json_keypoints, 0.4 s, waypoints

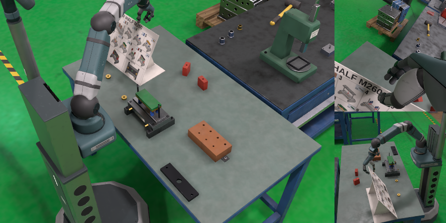R 619 382 299, -25 26 -93, 97 4 -25, 30, tips 15 24 124, 24 69 125, 7 70 125. Base. Camera -333 -1076 1411, 42 55 -72, 79 -61 -1
{"arm": {"points": [649.1, 349.8, 410.9, 595.3, 380.6, 305.2, 643.4, 382.6, 293.0], "thumb": [15.1, 24.4, 124.1], "index": [23.6, 68.7, 124.9], "middle": [6.6, 69.5, 125.3]}, "base": [0.0, 0.0, 0.000]}

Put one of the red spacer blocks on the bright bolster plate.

{"arm": {"points": [655.1, 344.4, 438.3, 601.8, 372.7, 331.6, 650.4, 375.7, 319.9], "thumb": [15.1, 24.8, 124.1], "index": [23.6, 69.5, 124.9], "middle": [6.5, 69.8, 125.3]}}
